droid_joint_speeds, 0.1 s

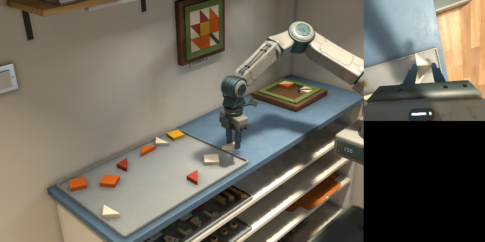R joints -100 -60 -113 92 -59 69 12, 490 -355 81, 0 0 -100, 20 98 1, 38. Torso joints 443. Base. Camera 1620 627 918, -60 -67 -44, -73 68 -5

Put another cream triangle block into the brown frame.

[0.74, 0.20, 0.11, 0.57, 0.06, -0.22, 0.00, 0.69, 0.000, 0.000, 0.000, 0.00]
